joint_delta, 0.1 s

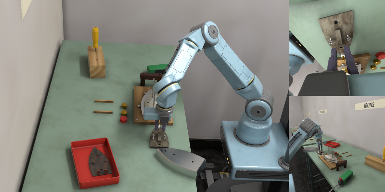R joints 17 41 70 100 -68 86 -50, 496 215 53, 0 -6 -100, 100 0 0, 17. Torso joints 373. Base. Camera 660 1634 1165, -5 -83 -56, -100 2 6

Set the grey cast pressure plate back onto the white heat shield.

R500502499501499498502500 B500500500
